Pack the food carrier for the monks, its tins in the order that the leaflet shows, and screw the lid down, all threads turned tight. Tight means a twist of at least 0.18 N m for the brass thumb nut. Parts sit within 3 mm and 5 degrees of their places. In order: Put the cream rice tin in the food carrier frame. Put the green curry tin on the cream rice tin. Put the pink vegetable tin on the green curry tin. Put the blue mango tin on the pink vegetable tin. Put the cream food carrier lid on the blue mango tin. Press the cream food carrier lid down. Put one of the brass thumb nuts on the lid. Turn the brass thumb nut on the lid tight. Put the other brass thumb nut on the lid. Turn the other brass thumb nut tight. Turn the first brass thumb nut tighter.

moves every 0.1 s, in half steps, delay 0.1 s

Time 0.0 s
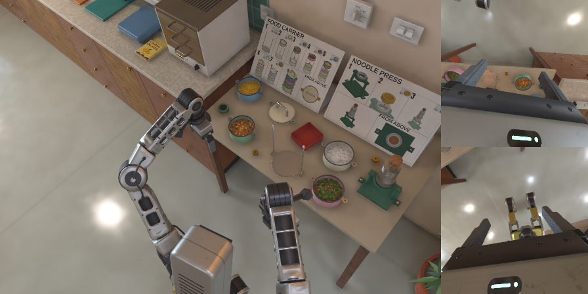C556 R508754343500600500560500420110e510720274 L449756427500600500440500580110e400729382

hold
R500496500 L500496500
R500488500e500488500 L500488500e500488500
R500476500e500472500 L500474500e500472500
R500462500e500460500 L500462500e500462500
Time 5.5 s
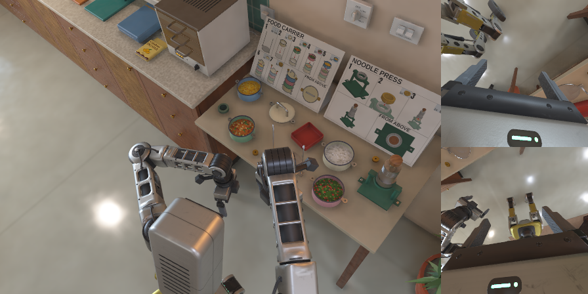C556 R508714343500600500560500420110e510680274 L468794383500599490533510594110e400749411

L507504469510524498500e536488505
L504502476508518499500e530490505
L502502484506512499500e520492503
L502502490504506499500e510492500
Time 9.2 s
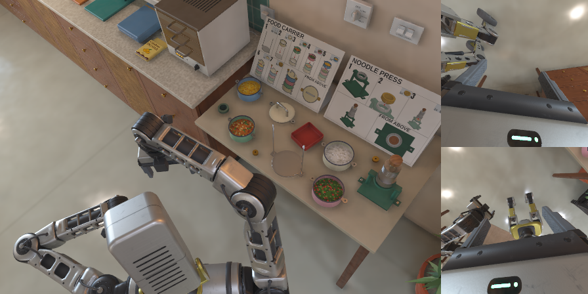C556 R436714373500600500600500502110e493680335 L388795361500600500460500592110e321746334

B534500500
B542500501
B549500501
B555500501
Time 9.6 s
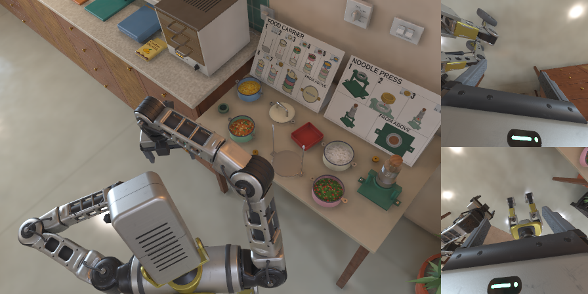C556 R436714387500600500600500502110e493680349 L388795375500600500460500592110e321746348

B561500500
B565500500
B568500500
B569500501
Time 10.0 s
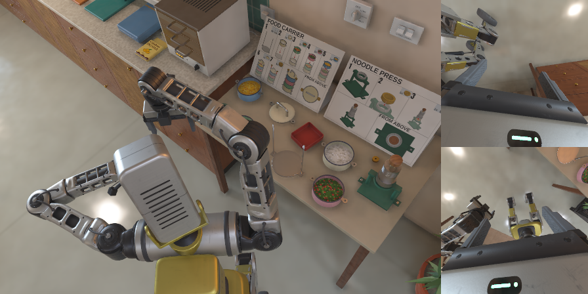C556 R435714413500600500600500502110e493680375 L387795400500600500460500592110e320745373

B570500501
B570500501
B569500500
B567500500
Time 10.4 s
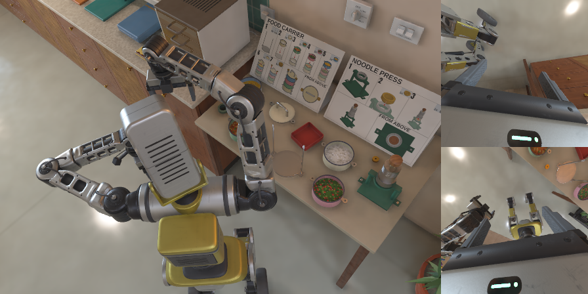C556 R434714443500600500600500503110e492680405 L386795431500600500460500592110e320745403

B563500500
B558500501
B553500501
B546500500
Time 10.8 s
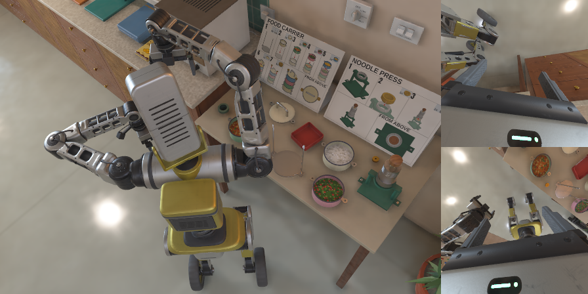C556 R433714471500600500600500503110e491680433 L385795458500600500460500592110e319745431

B539500500
B531500500
B522500500
B513500500
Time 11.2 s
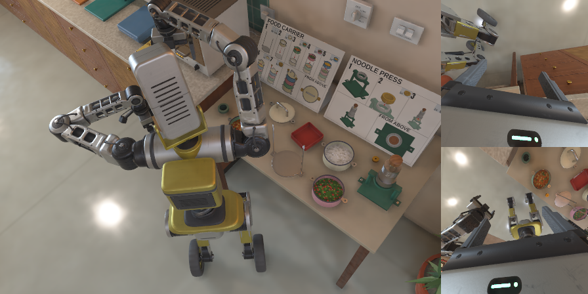C556 R433714488500600500600500503110e490680450 L385795476500600500460500592110e318745448

B505500499
B501500493
B500500483
B500500470
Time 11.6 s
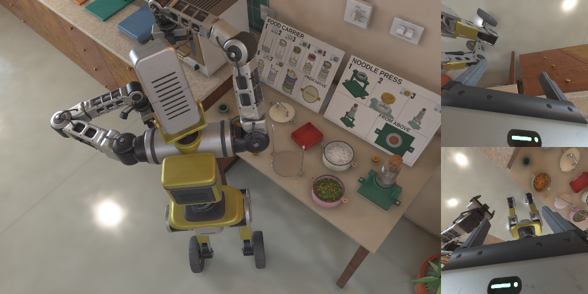C556 R433714492500600500600500502110e491680453 L385795479500600500460500592110e319746453

L502500502500502500500 B500500459
R502500500 B500500448
B500500440
R502500500 B500500433
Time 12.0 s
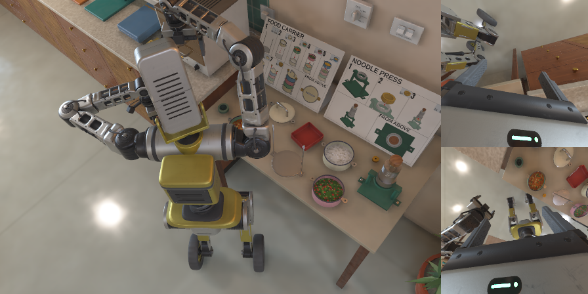C556 R441714492500600500600500493110e496680447 L393795484500600500470500595110e325746466

B501500427
L502500500 B501500423
B500500421
B499500422
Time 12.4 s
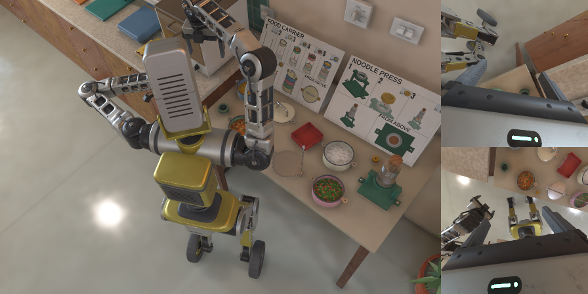C556 R462714490500600500595500469110e503680434 L412795494500600500493500600110e340746490

B500500424
B500500428
B500500434
B500500442
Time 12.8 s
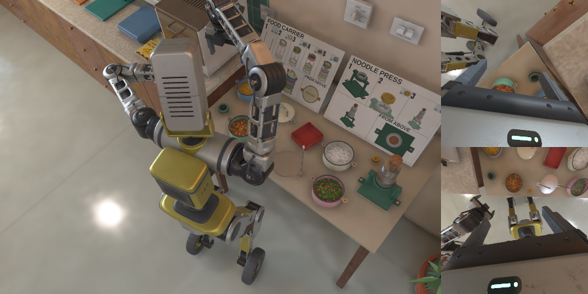C556 R480714482500600500586500448110e508680419 L433795498500600500516500599110e362746511

L498500500 B500500451
B500500460
L498500500 B500500471
B500500484
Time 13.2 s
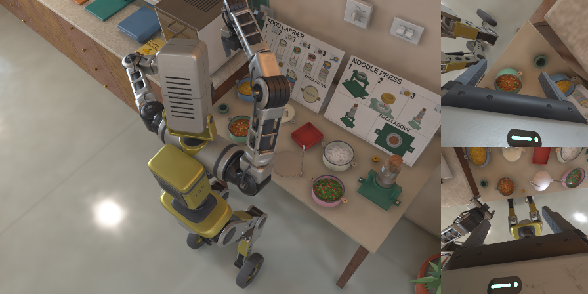C556 R491714475500600500577500436110e509680409 L447795498500600500531500595110e379746521

R498500502 L498500500
hold
hold
hold
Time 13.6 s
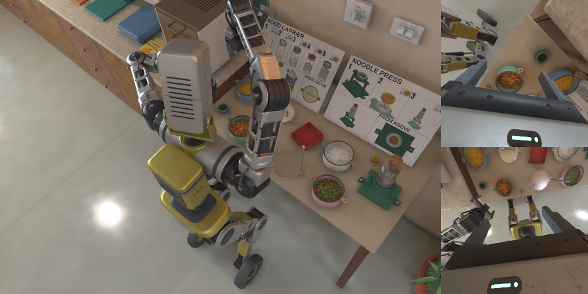C556 R493714474500600500575500434110e509680407 L449795497500600500534500594110e382746523

R521512495500514500460 L517506484500510500460
R544528489500526500460 L531514468500520500460
R569554482500536500460e553508470 L543526460500524500460
R582576480500540500460e570516466 L543534460500524500460
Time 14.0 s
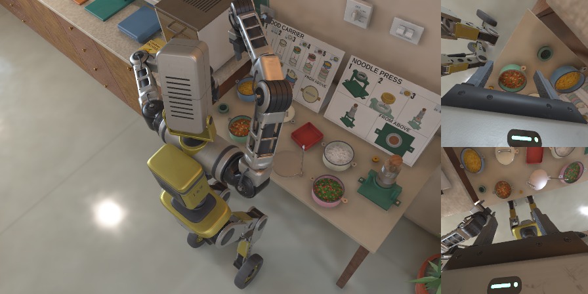C556 R497717473500600500568500427070e512680405 L452797494500600500541500591071e387746525

R588588479500542500460e578526467 L533530467500520500467
R588590479500542500488e579534472 L524524473500516500500
R586590479500542500500e573538473 L529530472500516500500
R586590479500540500500e563536473 L538542463500522500500
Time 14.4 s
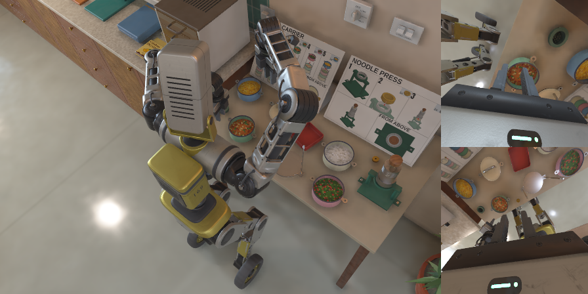C556 R515735469500600500543500410028e528685398 L460803487500600500554500584028e400749527

R588592479500540500500e563544475 L543552458500526500500
R588592479500540500500e558546479 L541556460500524500500
R586592479500542500500e558554479 L526550474500516500500
R586590481500542498500e562566479 L510540489
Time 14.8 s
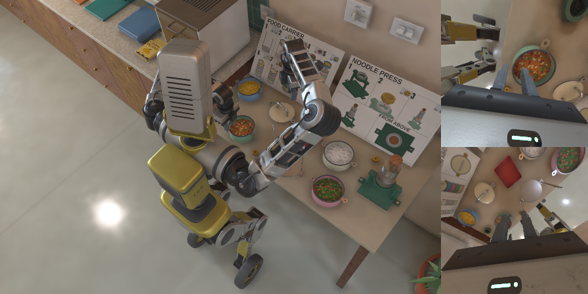C556 R532752466500600500517500402028e542694394 L468812480500600500566500575028e415755526

R586590481500540498500e560576479 L502522498
R588590479500540500500e549572481 L500508500
R588590479500540500500e543570482
R588590479500542498500e535564485
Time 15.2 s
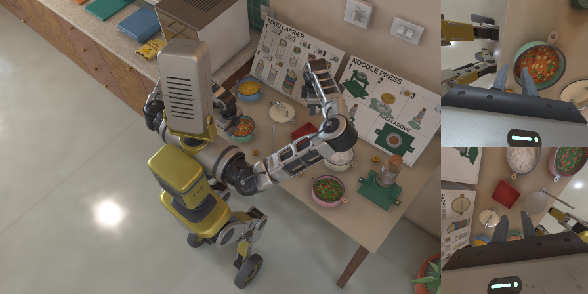C556 R553774461499600500483500401028e554709390 L470819478500600500570500572028e417759526

R586592479500542498500e530566488
R586592479500540500500
R586590479500540500500
R584590481500540498500e516562502
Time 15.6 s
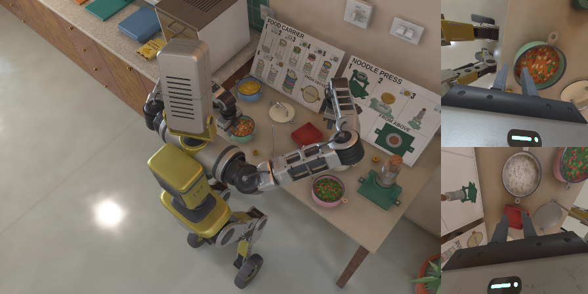C556 R572794457499600500453499412028e561723388 L470819478500600500570500572028e417758526

R573586483500538498500
R561578485500532498500
R537560494502520498500
R514544498502510500500
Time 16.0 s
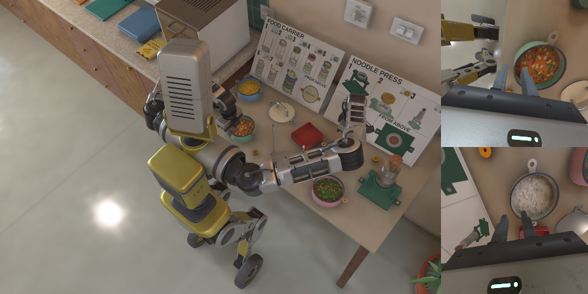C556 R588813453500600499431499428028e563735390 L470819478500600500570500572028e417758526

R502522500
R500508502
R500500502500500498500
hold
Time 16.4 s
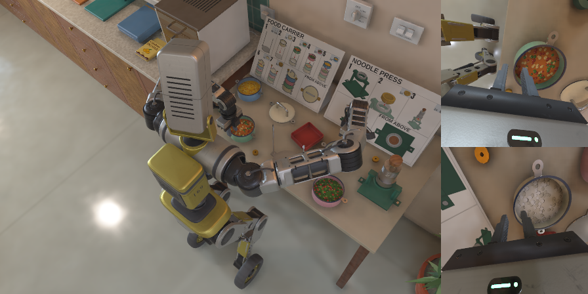C556 R590819453499600500428500431028e564739391 L470819478500600500570500572028e417758526

hold
R500516500
R500532500
R500538500
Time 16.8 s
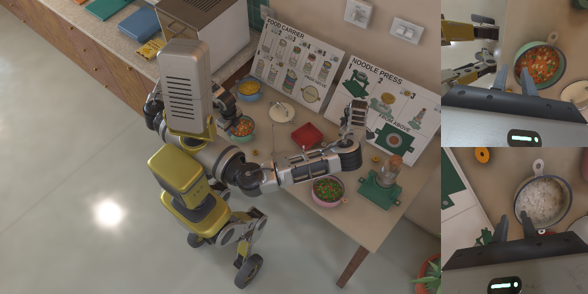C556 R590820453500600500427500431028e564739391 L470819478500600500570500572028e417758526

R500532500
R498518500
R498506500
R500500500
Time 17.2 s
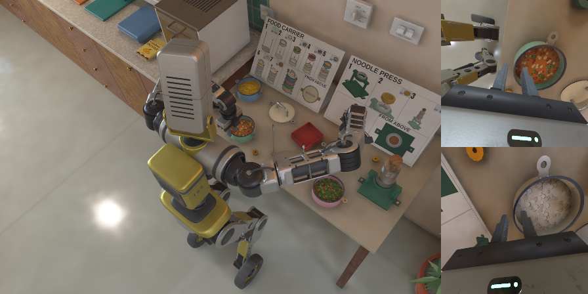C556 R590827453500600500427500431028e564742392 L470819478500600500570500572028e417758526

hold
R500500500500500500472
hold
hold
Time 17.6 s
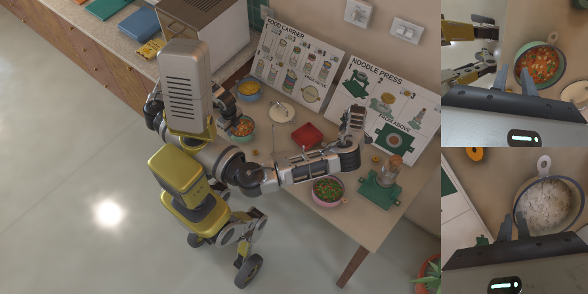C556 R590827453500600500428500431004e564742392 L470819478500600500570500572028e417758526

hold
hold
hold
R500474500
R500446500
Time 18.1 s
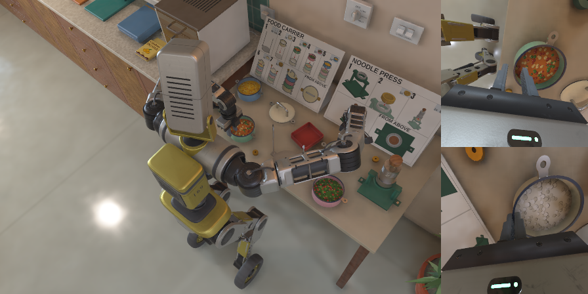C556 R590826453500600500427500431004e564742392 L470819478500600500570500572028e417758526

R500418500
R500406500
R500400502e494454489
R500400500e493454493
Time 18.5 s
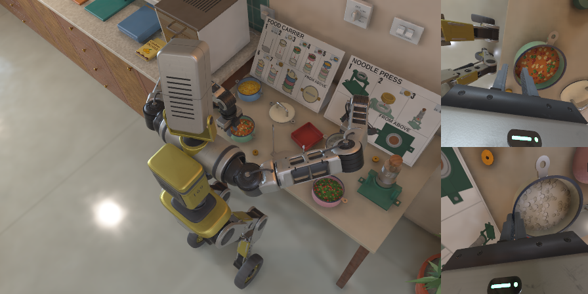C556 R590809453501600501428501431004e564736389 L470819478500600500570500572028e417758526

R500400500e491458493
R498402500e491462495 L500500500
R490402500e490462496
R480404501e488462496
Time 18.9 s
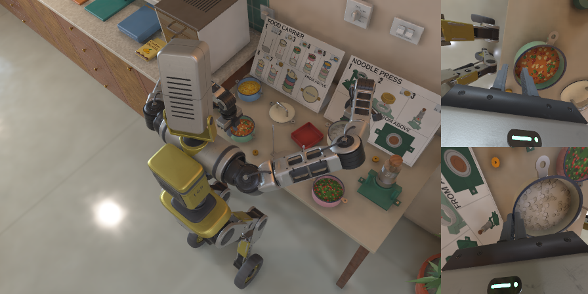C556 R590791453500600501427501431004e562727387 L470819478500600500570500572028e417759526

R462414500498500502500e487462492
R441426499
R425444499
R413462499
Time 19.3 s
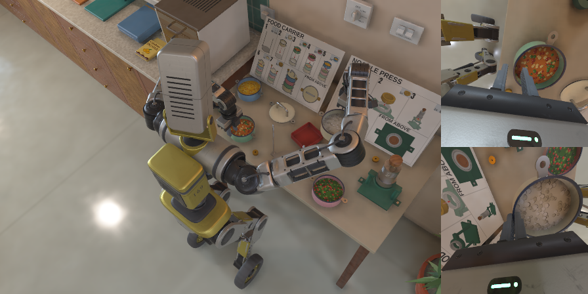C556 R580771453500600500427500431004e559718384 L470819478500600500570500572028e417758526

R405478499
R403488499497500504500
R403494499e490480496
R403496501e490478502
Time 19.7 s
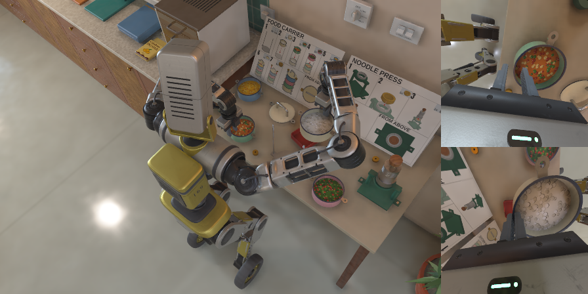C556 R560767452500600499427499431004e558714380 L470819478500600500570500572028e417758526

R407498500e491482507
R415502499e493486509
R435508500e494490511
R456512499497498504500e496494510
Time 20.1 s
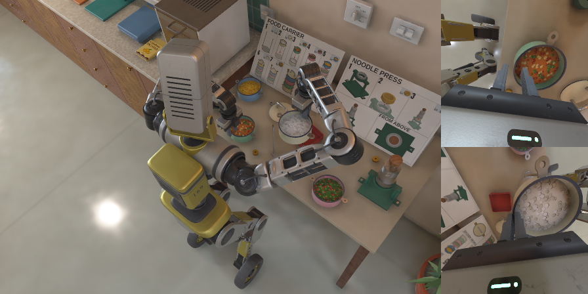C556 R541767452500600499427499431004e556710381 L470819478500600500570500572028e417758526

R478508501
R492502499500500502500
hold
R500498500
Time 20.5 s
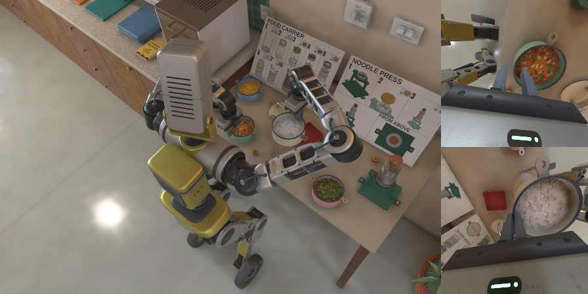C556 R537769451499600499428498431004e555710382 L470819478500600500570500572028e417758526

hold
R500498500498500502500
R500510500 L500508500
R500532500 L500524500
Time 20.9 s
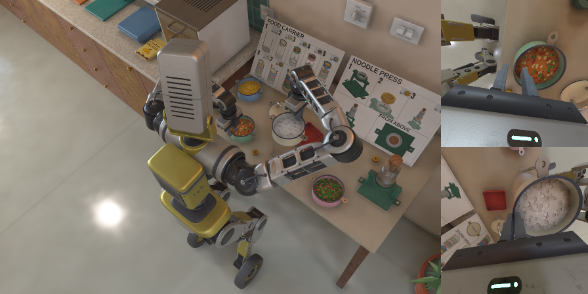C556 R537769452498600499428498431004e555710382 L470819478500600500570500572028e417758526

R500546500 L500536500
R500544500 L500536500
R500534500 L500526500
R500522500 L500512500
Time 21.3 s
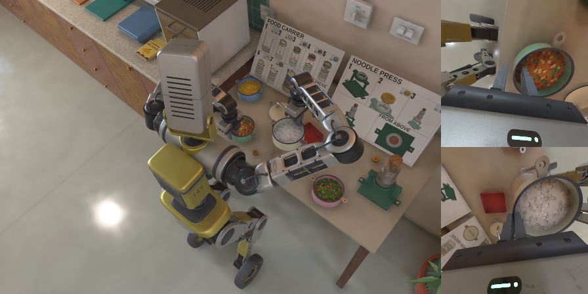C556 R537778452498600499428498431004e557713384 L470826478499600500570500572028e417762525

R500524500 L500502500498500498472
R498536500
R498554500e506516511
R500574498e508522515
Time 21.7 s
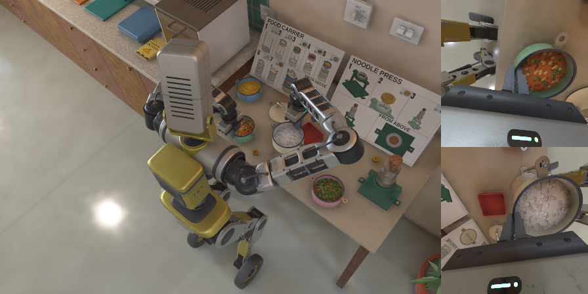C556 R537785452498600499428498431004e558715385 L470827478501600500570500572004e416763525

R500588498e511532518 L500500500
R498592500e510536524
R498590500e510538526
R500590500
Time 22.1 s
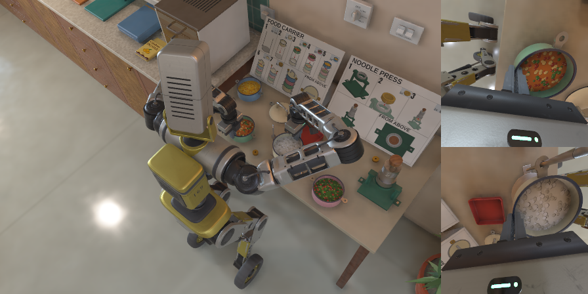C556 R537805452498600499428498431004e560722389 L470827478501600500570500572004e416763525

R500584498e511554520 L500500500500500502500
R500572498e510554514
R498552500
R498534500
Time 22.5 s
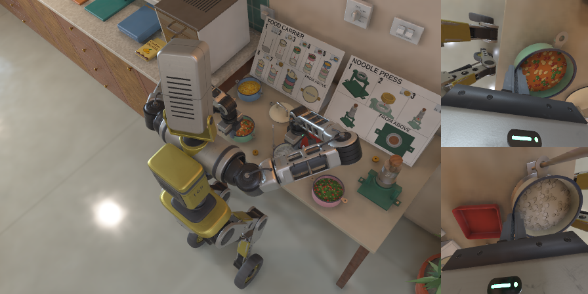C556 R537822452498600498428498431004e562732393 L470827478500600500570500572004e416763525

R500518500
hold
hold
hold
R498502500500500500522 L500474500
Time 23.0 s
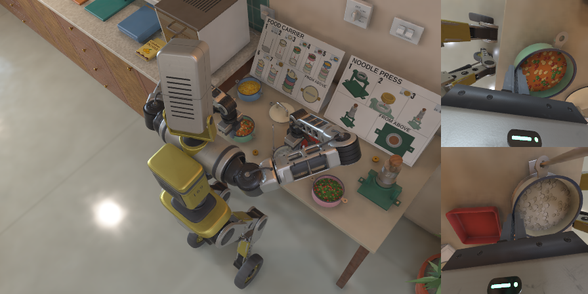C556 R537825452498600499428498431004e563735395 L470827478500600500570500572004e416763525

R498496500 L500446500
R500476498 L502420500
R507452497 L500406500
R534448491 L502398500
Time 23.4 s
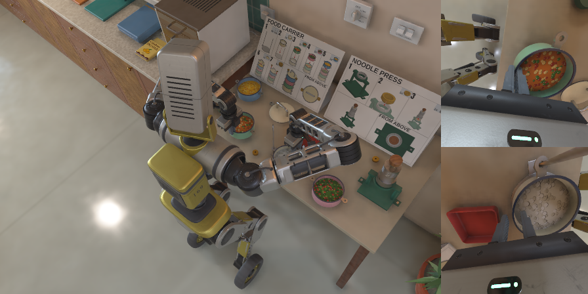C556 R537824452498600499428498431026e563734394 L470817478499600499570501572004e416758526

R563460485 L502400500e508438503
R569478484500498500500e502494460 L502400498
R557490485500498500503 L502400498
R545496487 L507402493
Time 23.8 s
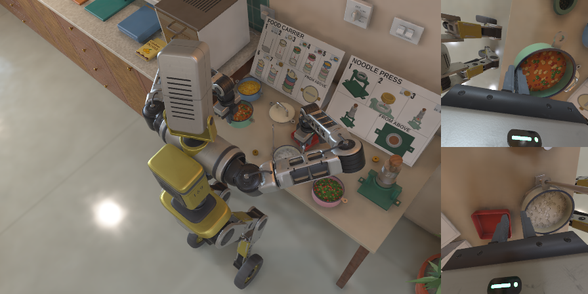C556 R548815449498600499428498431026e563731385 L470795478499600499570501572004e417746527

R543500486 L517408484
R557498472500498498500 L531416470502502498500
R570496454e501520439 L543426458
R564496437500498498500 L555446444
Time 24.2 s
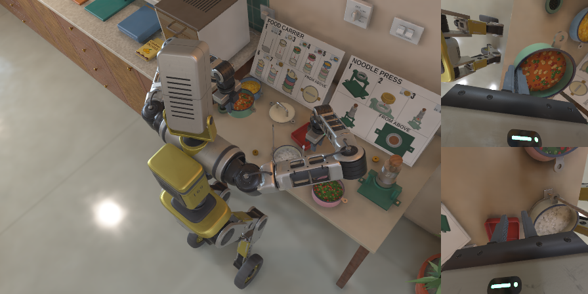C556 R558814446498600499429498430029e564732379 L474776474500600500570501571004e424734524

R547498428 L563466435
R530496440500498498500 L565482431501502496500
R515498454 L568490429
R507500457500498500500 L568494429
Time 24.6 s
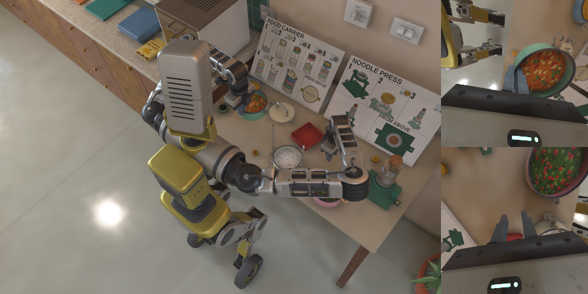C556 R569813432499600499430499429029e563736364 L487767461500600500571500571004e442727516

R506500448 L568496429502502498500e571480436
R508504434e478526432 L568496429e565480431
R509512427 L570496430e560484428
R508524449500500500500 L565500435501500496500
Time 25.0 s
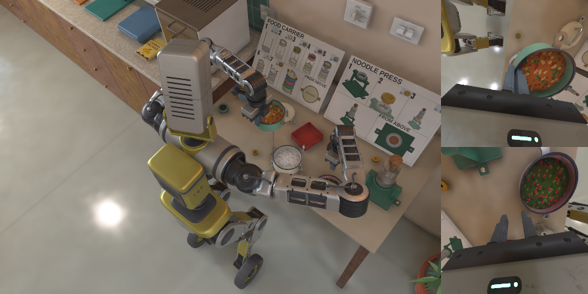C556 R571813423499600500430499428029e560740353 L500767448500600501572499570004e458724502

R503530478 L558502442
R501522496 L545508456501502496500
L533512469
L517510484
